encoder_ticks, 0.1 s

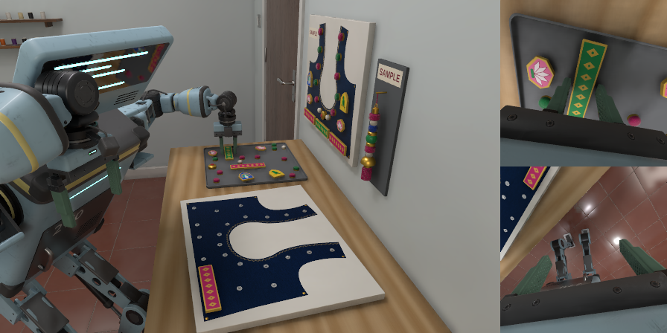R joints 157 40 -74 122 -49 105 -89, 332 -153 249, 0 0 -100, 0 -100 0, 110. L joints 125 120 -86 109 -88 93 -73, 241 641 22, 0 -1 -100, 88 47 0, 41. Torso joints 275. Base. Camera 811 -576 590, -33 84 -43, 93 36 -1
3830,2507,1201,3439,1488,3241,1035,110,3469,3413,1065,3289,1043,3108,1217,41,275,0,0,2048

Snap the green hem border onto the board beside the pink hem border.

3830,2507,1201,3439,1488,3241,1035,110,3468,3413,1061,3290,1042,3103,1218,41,275,0,0,2048
